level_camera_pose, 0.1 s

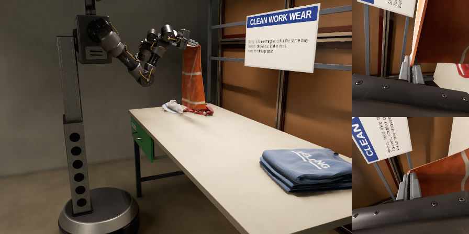R 124 -10 1825, 83 31 47, -27 95 -15, 3. L 30 -8 2077, 93 33 15, -32 95 -5, 3. Base. Camera 1340, 0 24 97, 100 1 0
R531497706583531547473595485003 L508498769593533515468595495003 B500500500

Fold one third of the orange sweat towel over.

R531497706583531546473595485000 L507498769593532515468595494000
